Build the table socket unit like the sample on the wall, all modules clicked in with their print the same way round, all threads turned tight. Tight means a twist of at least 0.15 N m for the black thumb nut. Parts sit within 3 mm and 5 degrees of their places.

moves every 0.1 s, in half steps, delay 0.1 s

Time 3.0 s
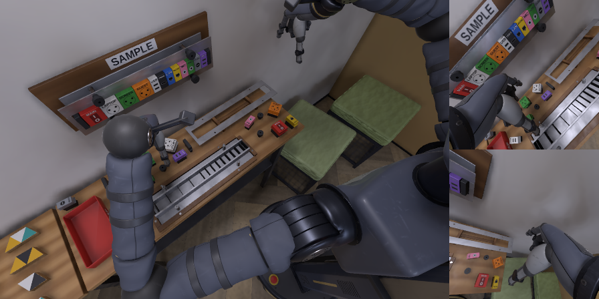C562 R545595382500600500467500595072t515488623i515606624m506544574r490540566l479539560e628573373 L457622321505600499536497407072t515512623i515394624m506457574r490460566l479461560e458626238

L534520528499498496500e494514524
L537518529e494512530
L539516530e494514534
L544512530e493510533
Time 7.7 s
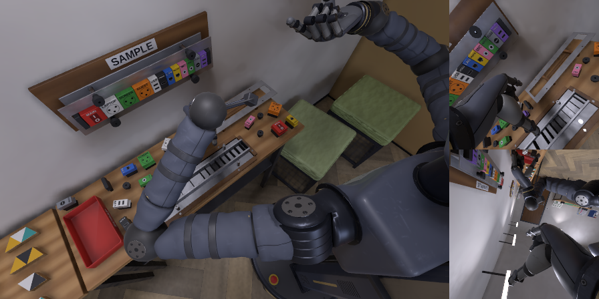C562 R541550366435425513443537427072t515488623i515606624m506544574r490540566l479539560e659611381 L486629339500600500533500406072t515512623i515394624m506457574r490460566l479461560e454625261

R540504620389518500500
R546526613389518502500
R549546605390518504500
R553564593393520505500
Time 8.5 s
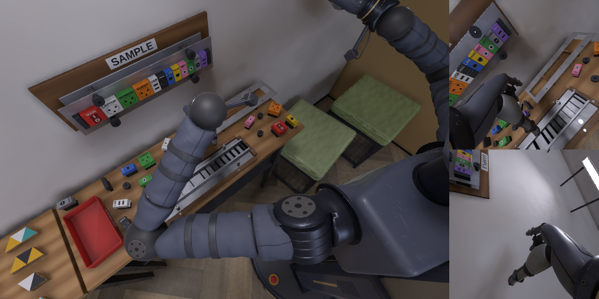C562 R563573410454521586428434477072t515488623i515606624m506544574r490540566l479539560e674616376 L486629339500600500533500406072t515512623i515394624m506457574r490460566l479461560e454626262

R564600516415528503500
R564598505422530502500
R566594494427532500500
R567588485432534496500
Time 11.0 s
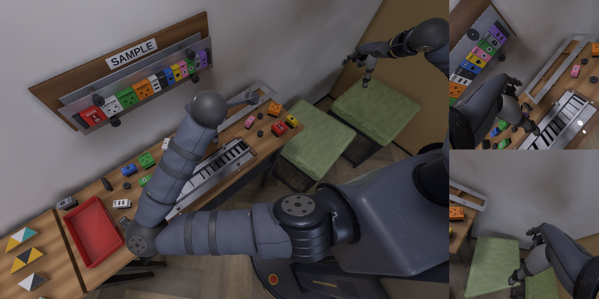C562 R615629391500600500470500595072t515488623i515606624m506544574r490540566l479539560e695619361 L489629342501600500529500404072t515512623i515394624m506457574r490460566l479461560e455626267

B493500451
B492500442
L502500499 B490501435
R502498499 B489501429
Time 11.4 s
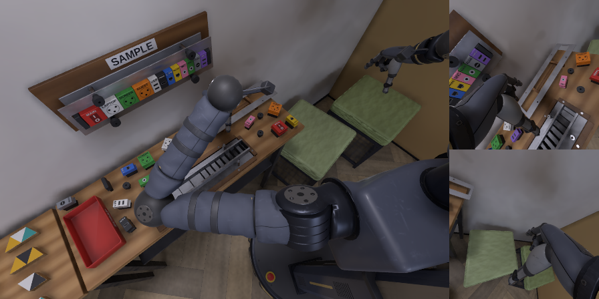C562 R634629383500600500486500599072t515488623i515606624m506544574r490540566l479539560e710619340 L502629354501600500515500401072t515512623i515394624m506457574r490460566l479461560e458626288

R503498497 L502498499501502502500 B488501425
B488501422
L500500500500500500500 B488501419
R500500500 B488501418
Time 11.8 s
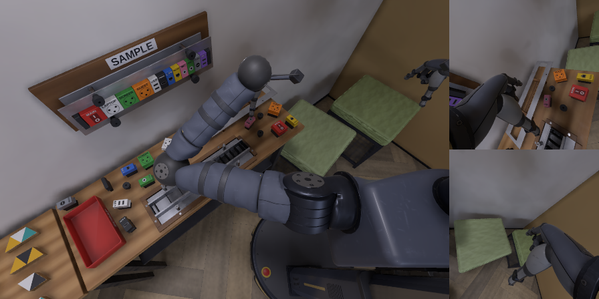C562 R661629366500600500508500600072t515488623i515606624m506544574r490540566l479539560e725619306 L526629368500600500491500400072t515512623i515394624m506457574r490460566l479461560e468626313

B488501419
B488501421
L500500500 B489501424
B489501429
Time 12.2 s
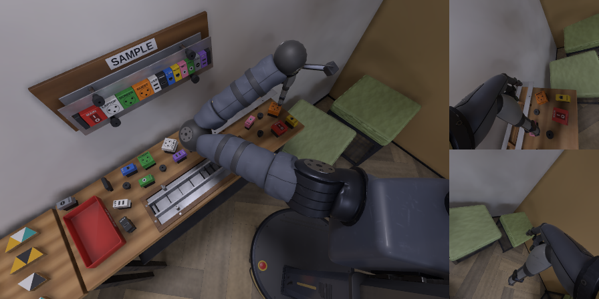C562 R685629342500600500532500595072t515488623i515606624m506544574r490540566l479539560e733619270 L554629376500600500468500405072t515512623i515394624m506457574r490460566l479461560e484626337

B490501436
R498500501 B491501444
L497500499 B493501452
B494501460
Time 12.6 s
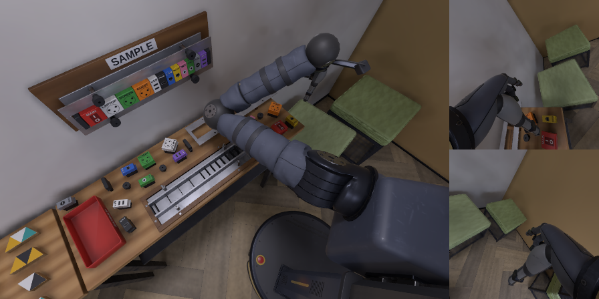C562 R698629320500600500549500587072t515488623i515606624m506544574r490540566l479539560e732619242 L576629377500600500451500413072t515512623i515394624m506457574r490460566l479461560e499626351

L498500501 B496500470
R499500503 L498500501 B497500480
hold
L496500501 B495500498
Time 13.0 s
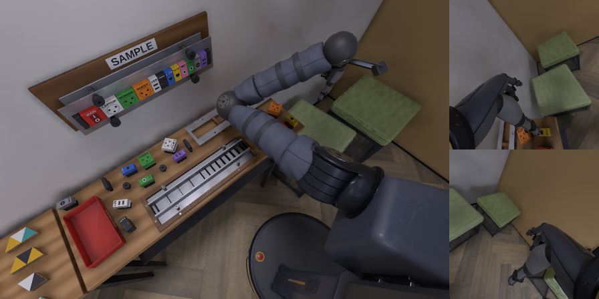C562 R703629311500600500555500583072t515488623i515606624m506544574r490540566l479539560e731619232 L585629377500600500445500417072t515512623i515394624m506457574r490460566l479461560e505626356

L498500501 B486500500
R497498499 B474500500
B462500501
B452500502
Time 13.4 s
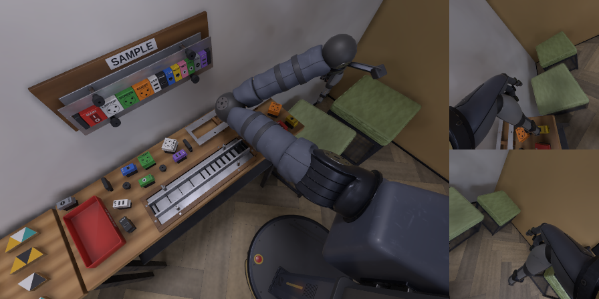C562 R699629305500600500556500583072t515488623i515606624m506544574r490540566l479539560e725619224 L581629371500600500444500417072t515512623i515394624m506457574r490460566l479461560e499626347

B444500501
B439500501
B435500501
B433500501
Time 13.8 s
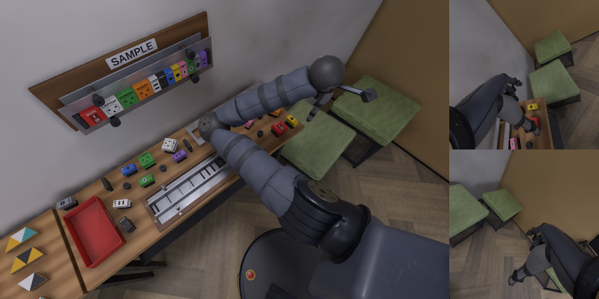C562 R685629285500600500556500583072t515488623i515606624m506544574r490540566l479539560e711619203 L567629351500600500444500417072t515512623i515394624m506457574r490460566l479461560e485626326

B433500500
B437500500
B443500500
B451500500
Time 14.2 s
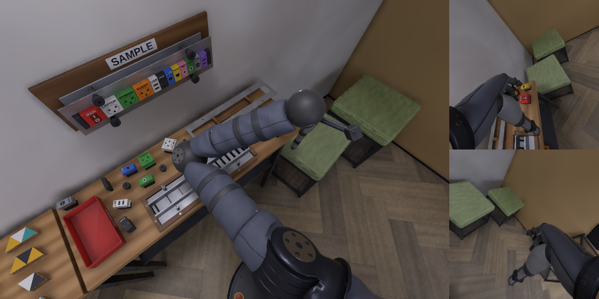C562 R669628261500600500556500583072t515488623i515606624m506544574r490540566l479539560e696619181 L552628327500600500444500417072t515512623i515394624m506457574r490460566l479461560e470626304

B460500500
B470500500
B482500500
B493500501
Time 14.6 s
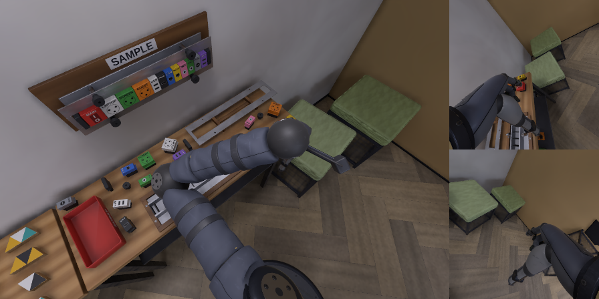C562 R660628248500600500556500583072t515488623i515606624m506544574r490540566l479539560e689619170 L543628314500600500445501417072t515512623i515394624m506457574r490460566l479461560e462626292

B501500505
B505500513
R500500500 B507500522
L496500500 B509500532
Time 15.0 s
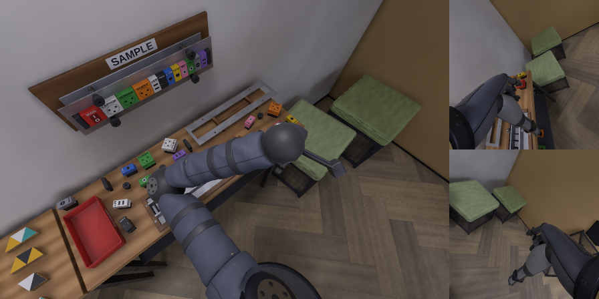C562 R659629252500600500553500585072t515488623i515606624m506544574r490540566l479539560e690619176 L540629315500600500447500415072t515512623i515394624m506457574r490460566l479461560e459626290

R498498501 B511501541
R499500503 B514501549
B516501555
R499500503 L498500501500498500500 B518501561
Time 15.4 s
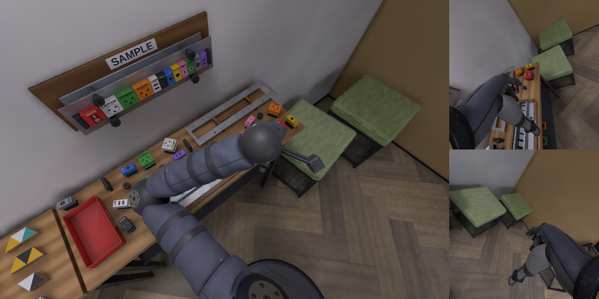C562 R652629270500600500542500591072t515488623i515606624m506544574r490540566l479539560e692619201 L525629316500600500458500409072t515512623i515394624m506457574r490460566l479461560e447625281

R498500501500498500500 B519501567
R498500501 B520502573
B522502577
B523502580
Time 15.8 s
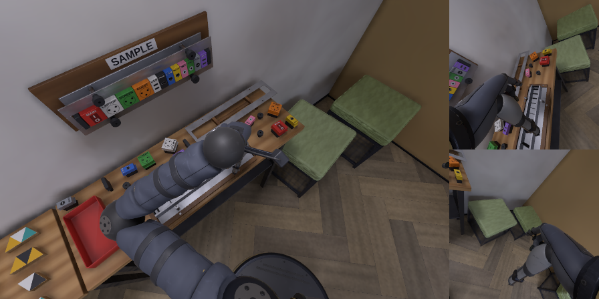C562 R636629296500600500521500598072t515488623i515606624m506544574r490540566l479539560e689619239 L502629316500600500479500402072t515512623i515394624m506457574r490460566l479461560e433625264

B523502580
B523502583
B523502583
B523502582
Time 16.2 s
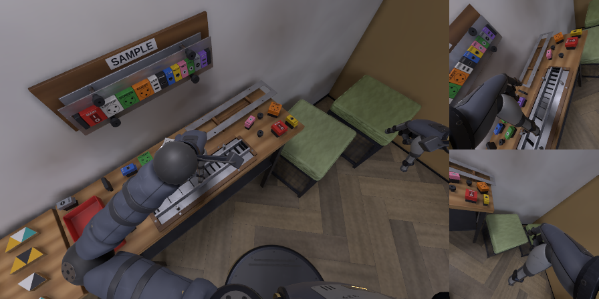C562 R610629323500600500497500600072t515488623i515606624m506544574r490540566l479539560e676619280 L476629309500600500503500400072t515512623i515394624m506457574r490460566l479461560e421625242

B523502581
B522502578
B521502574
B519502569
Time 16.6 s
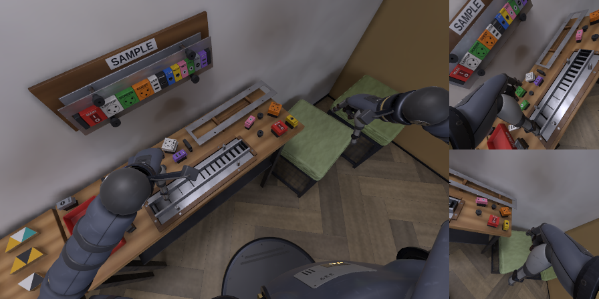C562 R580629342500600500474500596072t515488623i515606624m506544574r490540566l479539560e654619315 L452629297500600500526500404072t515512623i515394624m506457574r490460566l479461560e415625219

B518502564
B516501558
B514501550
B512501543
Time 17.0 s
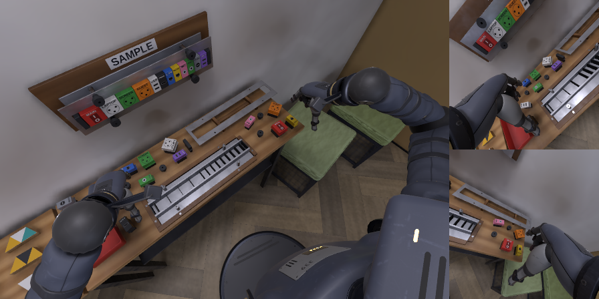C562 R553629351500600500456500590072t515488623i515606624m506544574r490540566l479539560e633619337 L436629283500600500544500410072t515512623i515394624m506457574r490460566l479461560e414625201

B510501536
L503500501 B507501528
R502500499 B505501519
R504498499 B502501510
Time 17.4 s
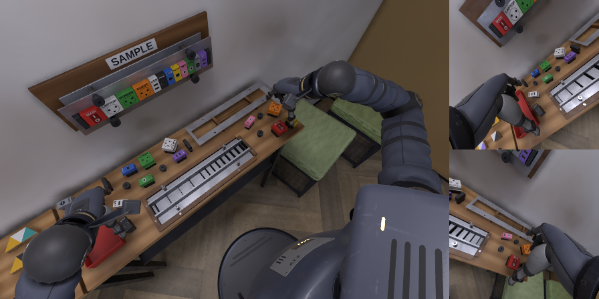C562 R539629354500600500448500585072t515488623i515606624m506544574r490540566l479539560e622619347 L429629276500600500552500415072t515512623i515394624m506457574r490460566l479461560e415625193

R504498500500502500500 L503498501500502500500
hold
R502500499500500500500
hold
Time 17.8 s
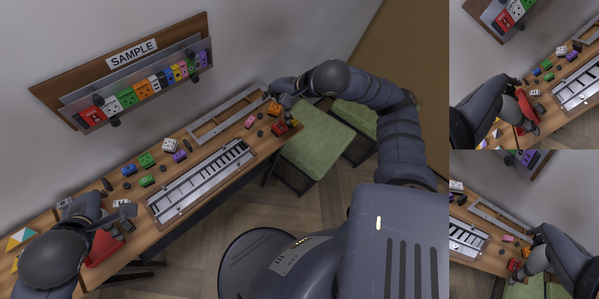C562 R539628354500600500448500585072t515488623i515606624m506544574r490540566l479539560e621619347 L429629275500600500552500415072t515512623i515394624m506457574r490460566l479461560e415626193

hold
hold
R504508511500510500500t500502500i500499500 L492506507t500498500i500501500 B500500500
R509518524500520500500t500510501i500491501 L482514520t500490502i500509502
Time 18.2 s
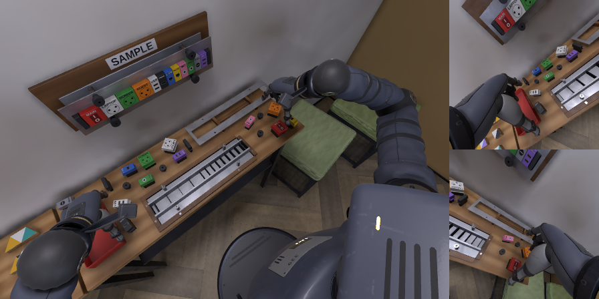C562 R538629354500600500448500585072t515488623i515605624m506544574r490540566l479539560e621619347 L429629275500600500552500415072t515512623i515395624m506457574r490460566l479461560e415626193

R514530542500534500500t500513501i500488501 L468524534500498500500t500487501i500512501
R520542557500546500500t500515501i500485501e511498496 L457530544500496500500t500486501i500515501
R526554574500560500500t500514501i500486501m500500499r500500499l500500499e507498497 L445540558500496500500t500495501i500506501
R529560585500572500500t500503500i500496500m500499500r500501500l501500500e494510502 L434548568500496500500t501478500i501522500m500500498r500499498l500500498
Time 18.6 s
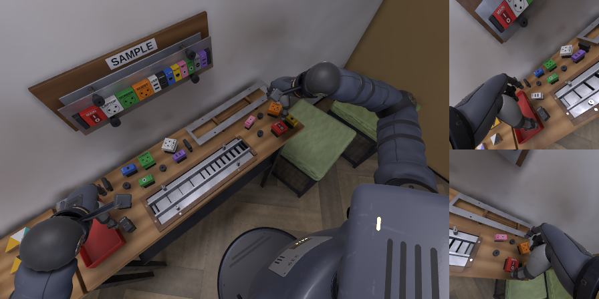C562 R542636364500600500474500596048t515503625i515590625m506544574r490540566l479539560e623619346 L421634283500600500554500416049t515497625i515410625m506457574r490460566l479461560e415631198

R531566591500576500500t500511500i500490500r500500499e481520505 L426554576501496502500t500498500i500502500m500500501r500499500l501500500
R529568587502572499500t500499500i500502500m500500501r500500501e477510507 L423556579501496502500t501482498i501517498m500500499r500500499l500500499
R525564572502560499500e483506506 L426554576501496502500t499505499i499493499m500500501r500500501l500500501
R518558551502544499500 L432550569501494502500t499507499i499492499
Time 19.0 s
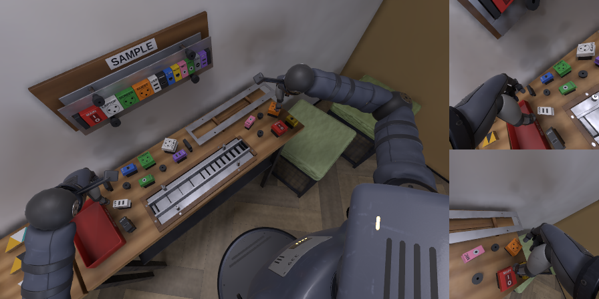C562 R549650382500600500526501597039t515510625i515584626m506543574r490540566l479539560e619622347 L406646299501600499556499417028t516484625i516424626m506457573r490460565l479461559e416637210

R508548527502524499500 L448552554i499489500
R504536511r500500499 L464550540
R503520501500502500500 L480542521
L492528507503498501500
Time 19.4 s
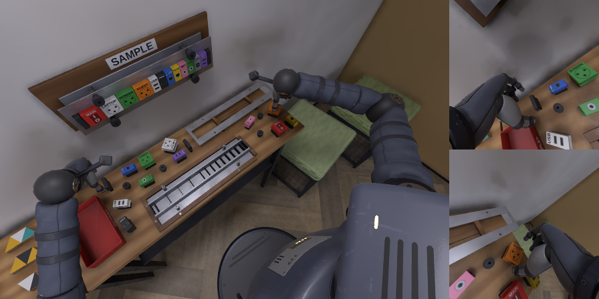C562 R550659388500600500541500591043t515507625i515587626m506543575r490540566l479539560e618625347 L396657309500600499558499418044t515494624i515413625m506457574r490459566l479461560e417641216

L498514501
L499506498
hold
hold
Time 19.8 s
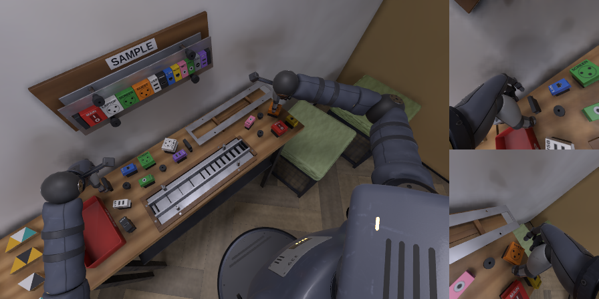C562 R550660388500600500541500591043t515507625i515587626m506543575r490540566l479539560e618625347 L396660309500600500558500419044t515494624i515413625m506457574r490459566l479461560e418642216

hold
hold
L499510503t500494500i500505500
L499522503
L499530503t500494500i500505500
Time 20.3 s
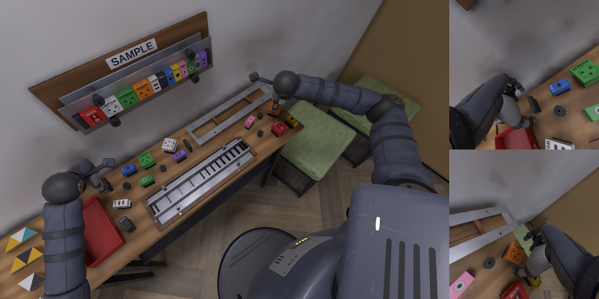C562 R550659388500600500541500591043t515507625i515587626m506543575r490540566l479539560e618625347 L395662310500600500558500419038t515490624i515417625m506457574r490459566l479461560e418643215

L500532500t500496500i500505500
L500528500t500497500i500505500
L500520500t500497500i500505500
L500510500t500497500i500505500
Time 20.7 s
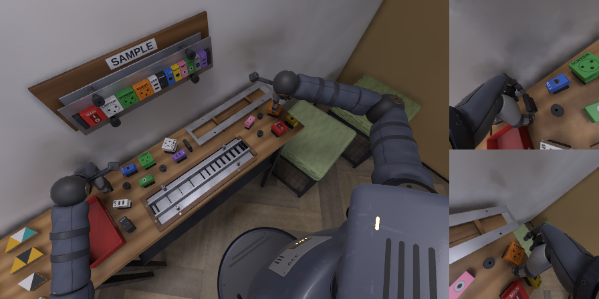C562 R550659388500600500541500591043t515507625i515587626m506543575r490540566l479539560e618625347 L395667310500600500558500419031t515486624i515422625m506457574r490459566l479461560e419645214

Lt500496500i500505500
Lt500496500i500505500
Lt500501500i500501500
Lt501493499i501508498m500500499r500500499l500500499
L500496500t502485498i502515497m500500497r500500497l501500497
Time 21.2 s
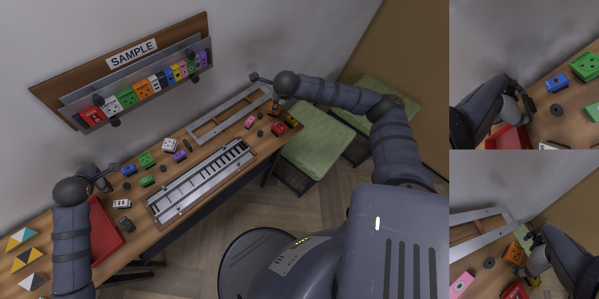C562 R550659388500600500541500591043t515507625i515587626m506543575r490540566l479539560e618625347 L395668310500600500558500419028t515484624i515426626m506457574r490459566l478461560e419645214

L500484500t502479496i502519495
L500466500m500500497r500500497l501499497
L502444499t501479496i502520496m500500497r500500497l501500498
L509430495m500500497l500500498
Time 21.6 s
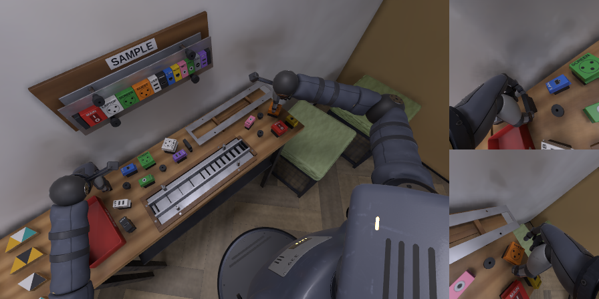C562 R550659388500600500541500591043t515507625i515587626m506543575r490540566l479539560e618625347 L395663310500600500558500419025t515482624i515428625m506457570r490459562l479460556e418643216

L543436479i502520495m500500497r500500497l500500498
L581454460
L606478446500498500500m500500497r500500497l500499498e499494458
L614492441e501496457
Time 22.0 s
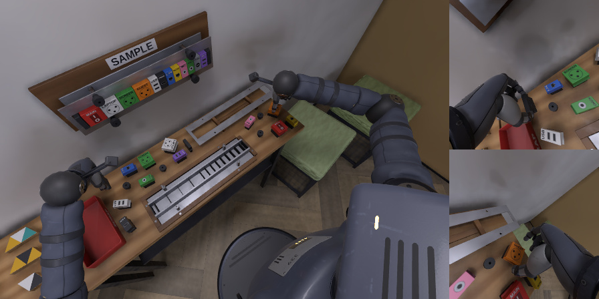C562 R550660388500600500541500591043t515507625i515587626m506543575r490540566l479539560e618625347 L407651304499600500559501419025t515482624i514428625m506457567r491460559l479460554e417640211

L616500440499498498500m500500497r499499498l500499498
L613502444
L597502452497498499500
L577504462m500499499r500499499l500499499
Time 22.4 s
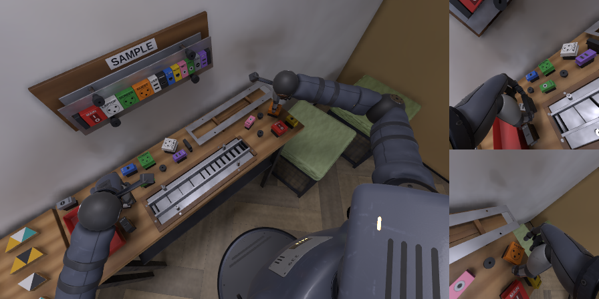C562 R550660388500600500541500591043t515507625i515587626m506543575r490540566l479539560e618625347 L430651292499600501560501420025t515482624i514428625m506457564r490459557l478459552e417641206

L549514477
L525522488
L509516496499500498500m500499500r500498499
L504506499
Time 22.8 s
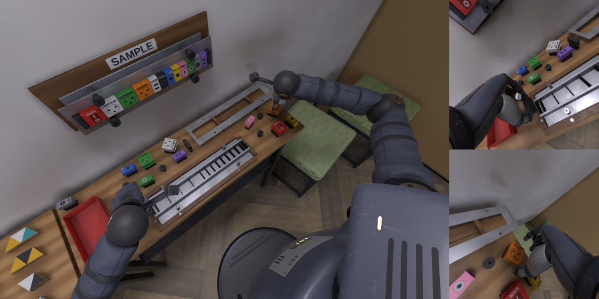C562 R550660388500600500541500591043t515507625i515587626m506543575r490540566l479539560e618625347 L439654288500600500560500420025t515482624i514428625m506456563r490458556l478458551e418642206

hold
L500500500
hold
L499508503499500498500
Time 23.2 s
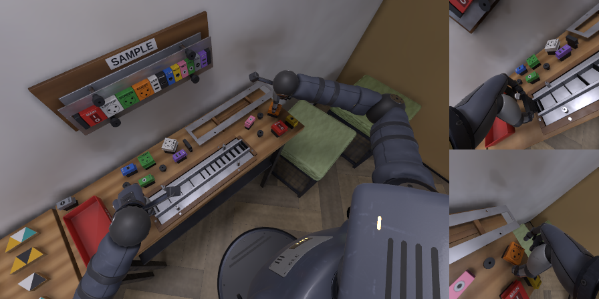C562 R550659388500600500541500591043t515507625i515587626m506543575r490540566l479539560e618625347 L440654288500600500560500420026t515482624i514428625m506455563r490457556l478458551e418642206

L500518506
L501526504
L501528502
L500530500
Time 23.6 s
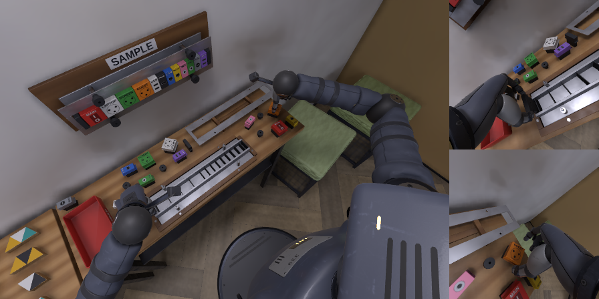C562 R550660388500600500541500591043t515507625i515587626m506543575r490540566l479539560e618625347 L440659289501600500560499420026t515482624i514428625m506455563r490457556l478458551e419644204

L502530499t500479495
L502532499
L500532500500498500500
L500532500
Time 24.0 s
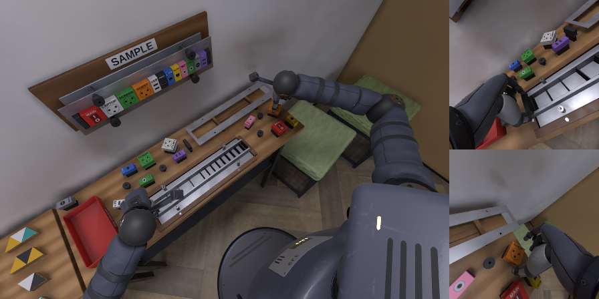C562 R550660388500600500541500591043t515507625i515587626m506543575r490540566l479539560e618625347 L440666289501600500561499421025t513482624i514428625m506455563r490457556l478458551e420646201

L500530500
L501528497
Lt504480496
hold
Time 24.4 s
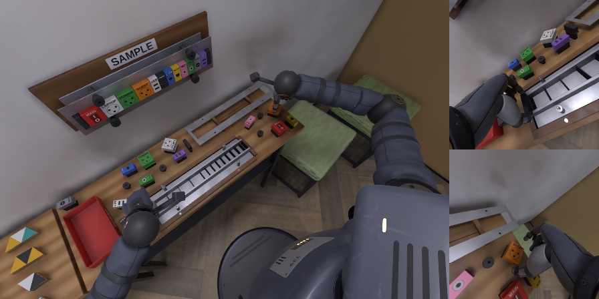C562 R551659387500600500541500591043t515507625i515587626m506543575r490540566l479539560e618625347 L440667289500600501561501421025t513482623i514428625m506455563r490457556l478458551e421646200

R496500501
R496502501t500502500i500497500 Lt503485498i503515497
R495512504i500496500 L501512497t501495500i501505500
R494522507t500502500 L501500497t500501500i500499500
R496530506t500502500i500496500 L500498500t499502500i499499500
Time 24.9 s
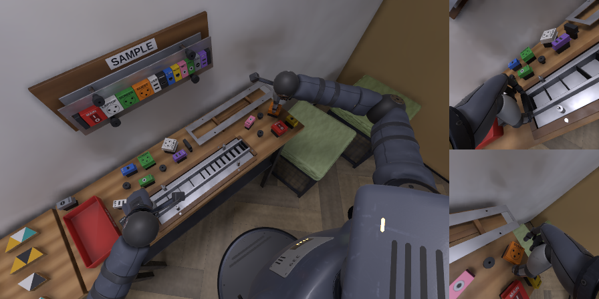C562 R550661388500600500541500591040t515508625i515584626m506543575r490540566l479539560e618626347 L440666288500600501561500421026t513482624i515427625m506455563r490457556l478458551e420646201

R499530503t500502500i500496500 L500496500t500504500i500498500
R500526500t500502500i500496500 L502484499t500504500i500497500
R499518498t500502500i500495500 L500468500500502500500t501510500i501487500m500501505r500502504l500502504
R500510500t500503500i500495500 L499446503500506500500t501508500m500500506l500501503
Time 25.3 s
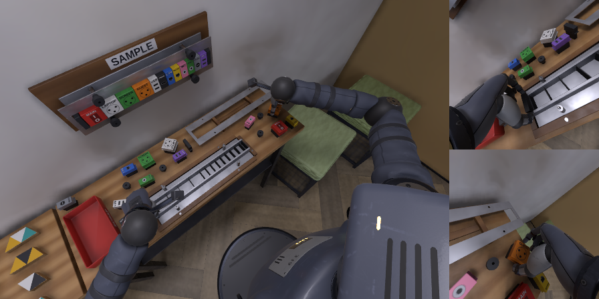C562 R550667388500600500541500591036t515510625i515579626m506543575r490540566l479539560e618628347 L440664288501600500561499421033t513487624i514423625m506455563r490457556l478458551e420646202

Ri500495500 L497432508500516500500m500500506r500502507l501502506
Rt500504500i500495500 L493450520500540500500t501502500i500498500m500500506r500501504l500500503
Rt500504500i500494500 L488478530500564500500m500501505r500500504l500500503
R499500498t500504500i500494500 L483496534500576500500r500500502l500500502
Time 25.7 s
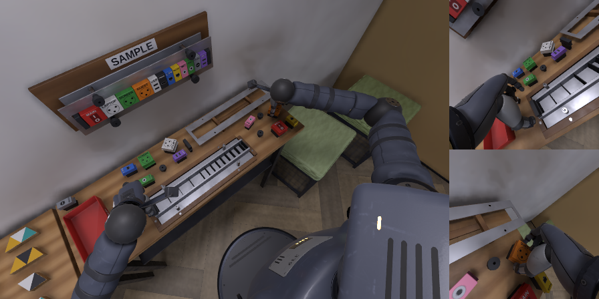C562 R550668388500600500541500591029t515514625i516573626m506543575r490540566l479539560e618628347 L439653291500600499543499410045t514494624i515412625m506456572r490459563l478460557e418641204

R499498498t500500499i500498500 L482500537502580499500r500500502
R500486500t500508499i500492498m500500499l500500499 L483500539502580499500m500500501r500500502
R500468500t501516497i502485496m500500497r500500497l500500497 L484500541502580499500l501500501
R499442498t501522496i502480494 L484500541502582499500r500501501
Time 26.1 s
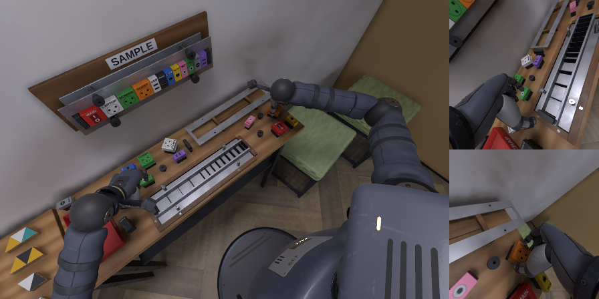C562 R550666388500600500541500591027t515515624i515571626m506543574r490540566l479539559e618627347 L435653299500600499487499401045t515494624i515413625m506456574r490459565l478460558e417641208

R493426492500496500500m500500497r500500497l501500497 L483500539503582501500
R466436466500486500500t501522496i502480494m500500497r500500497l501500498e477468513 L484500536503578501500l500501501
R435458437500474500500t502522496m500500497r500500497l500500498e468454517 L486502535501574502500
R415478417500466500500m500500497r500500497l500500498e458442518 L488512530500564500500
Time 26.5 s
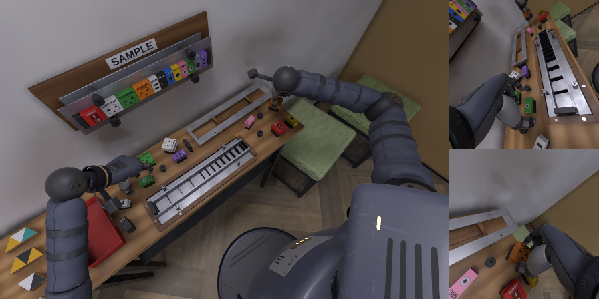C562 R545653383500600500535500594026t515516624i515570625m506544570r491540562l479539555e614620349 L432653308500600500434500425045t515494624i515413625m506456574r490460566l479461560e418641225

R406492407500462500500e449442518 L490520523500550500500
R403500404500462500500m500500497r500501497l500501498e436446518 L494528511501530502500
R403500404498462501500e428460513 L498528505501512502500
R406500406498460501500m500500497l500501498e417480508 L500522500
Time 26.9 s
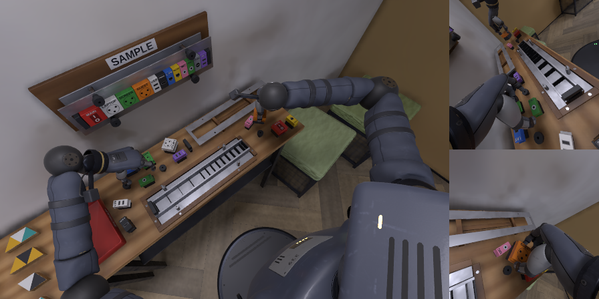C562 R525651364500600501508499600026t515516624i515570625m506544566r491540558l479540553e600609353 L430658312500600500414500448045t515494624i515413625m506456574r490460566l479461560e420641232

R406498406498460501500m500500497r499501499e413472503
R404498406500462500500e408468499
R405498404500462500500t501522496m500501499r499501499l500501499e404484494
R403500404498460501500e403498488
